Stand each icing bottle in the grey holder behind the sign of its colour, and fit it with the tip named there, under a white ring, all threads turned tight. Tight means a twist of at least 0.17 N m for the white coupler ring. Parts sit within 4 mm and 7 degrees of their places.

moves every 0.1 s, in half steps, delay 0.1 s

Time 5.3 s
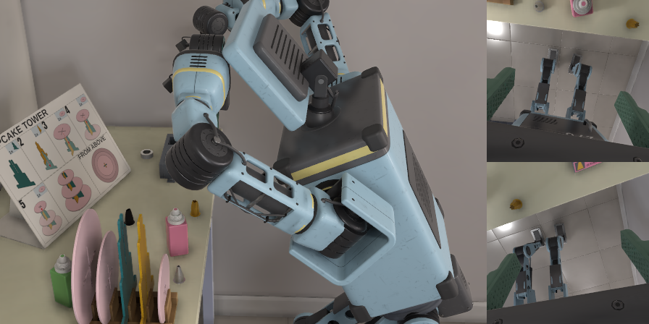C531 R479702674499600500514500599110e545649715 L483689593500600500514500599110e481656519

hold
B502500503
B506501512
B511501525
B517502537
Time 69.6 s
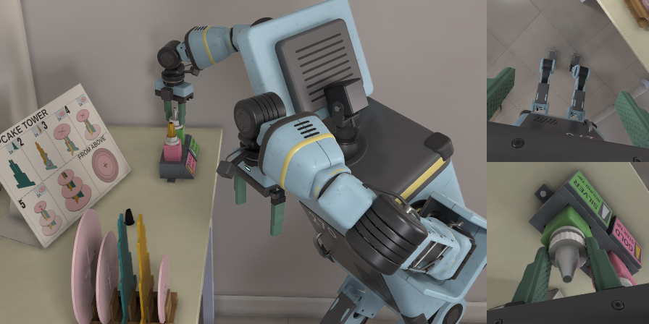C531 R449743722500600500579501439038e518666695 L509689519500600500446500584110e556657462

R501506501500600497500
R501506501500578497500
R501506501500554497512
R501506501499528499500
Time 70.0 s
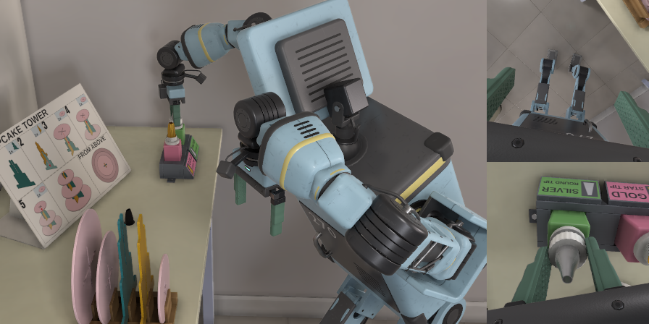C531 R449743722499600500521500402038e514662691 L509689519500600500446500584110e556657462

hold
hold
R500498497501492499500
R499500499500456500500
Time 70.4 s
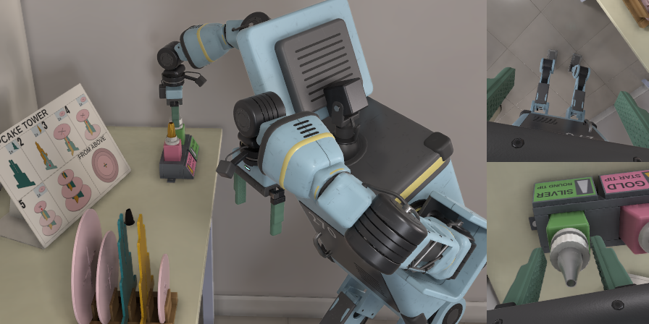C531 R449744723500600499508499400050e514661691 L509689519500600500446500584110e556657462

R500500500499418501500
R501500501499402501500
R500500500500398500500
R499500499500398500500
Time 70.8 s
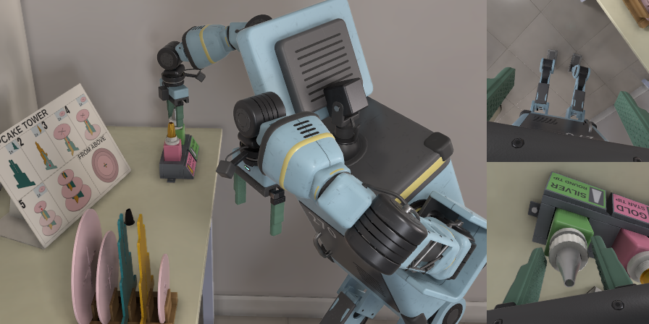C531 R449744723500600499556500417050e516665694 L509689519500600500446500584110e556657462

R499500499499398501500
R500500500499396501500
R501500501500398500500
R500498500500398500500
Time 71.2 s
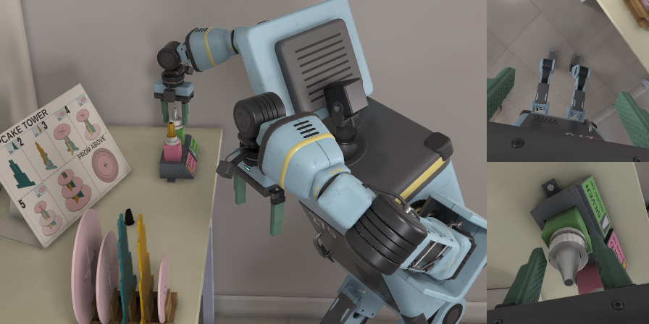C531 R449744722500600500598500482050e519670697 L509689519500600500446500584110e556657462

R499498499499396501500
R500500500499398501500
R500500500500398500500
R500500500500398500500
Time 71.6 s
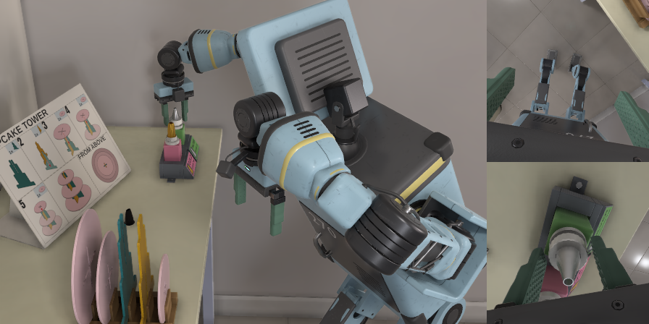C531 R449743722500600500583500556050e521675699 L509689519500600500446500584110e556657462

R500500500499398501500
R500500500499396501500
R500500500500396500500
R500500500500400500500
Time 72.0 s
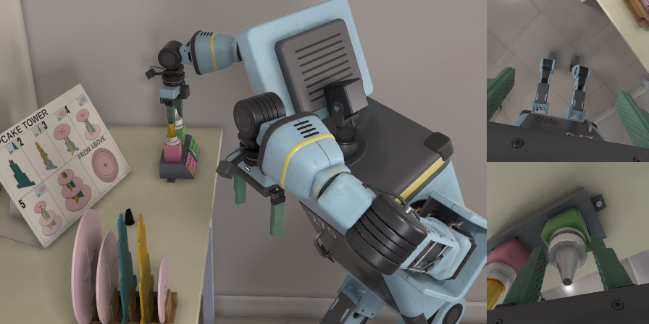C531 R449743723500600500519500598050e523679701 L509689519500600500446500584110e556657462

R500500500500402500500
R500500500500424500500
R500500500500448500500
R500500500500474500500
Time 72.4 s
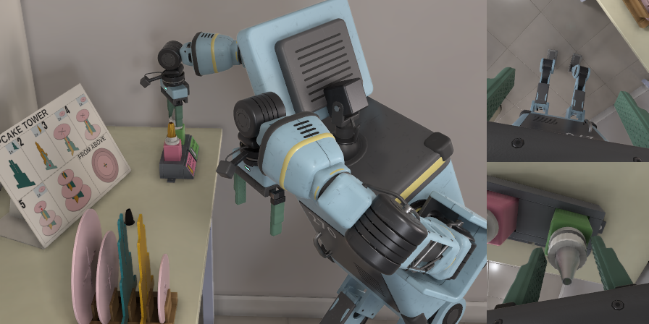C531 R449743723500600500452500588050e523682702 L509689519500600500446500584110e556657462

hold
hold
R500500500500500500485
hold
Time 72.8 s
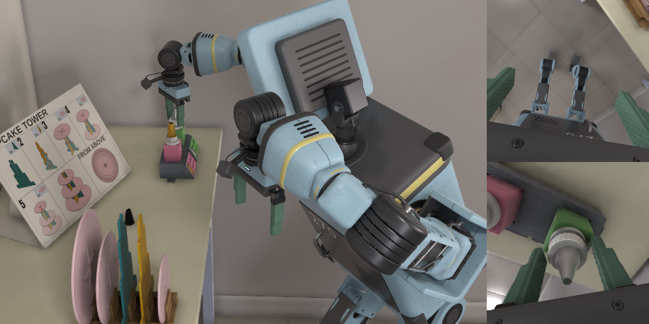C531 R449743723500600500442500582050e523683702 L509689519500600500446500584110e556657462

hold
hold
hold
R500500500500502500496
hold
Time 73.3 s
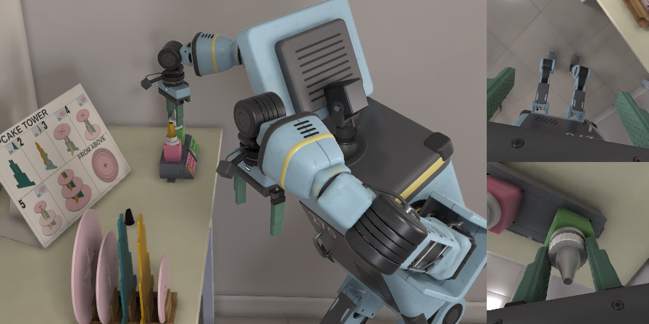C531 R449743722500600500442500582038e523683702 L509689519500600500446500584110e556657462

hold
R500500500500542500500
R500500500500584500500
R500500500500598500500
